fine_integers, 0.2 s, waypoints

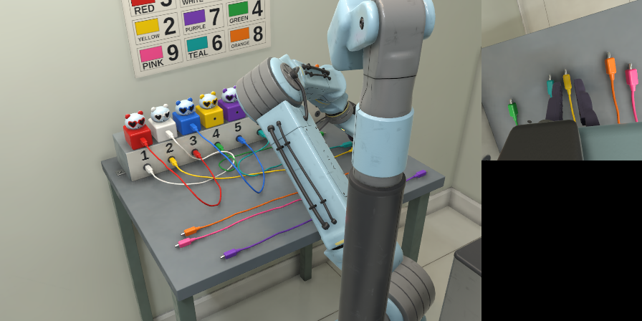R 510 -296 41, -2 -51 -86, -100 4 0, 18. Base. Camera -337 468 666, 76 -39 -52, -48 -88 -5
51025,-29650,4100,18834,-19520,5071,1794,0,0,0

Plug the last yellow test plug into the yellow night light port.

50965,-29732,3502,18831,-19561,5059,1794,20,-2,-1
